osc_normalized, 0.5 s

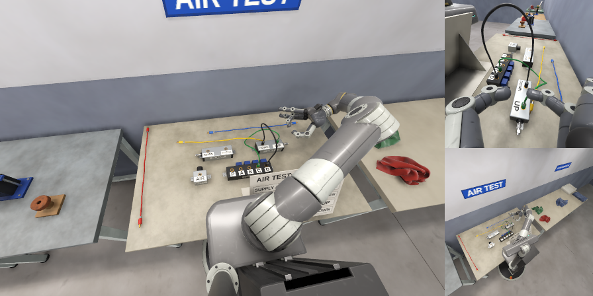R 486 -294 191, -12 89 -44, 99 14 0, 27, tips 0 -26 158, 30 125 157, 0 24 160, -30 123 159. Base. Camera 9 146 849, 54 -9 -84, -16 -99 0

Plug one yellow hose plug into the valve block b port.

[0.105, 0.418, 0.346, -0.201, -0.066, 0.522, 0.64, 0.000, 0.000, 0.000, 0.000, 0.000, 0.000, 0.000, 0.000, 0.000, 0.000, 0.000, 0.000, 0.000, 0.000, 0.000]
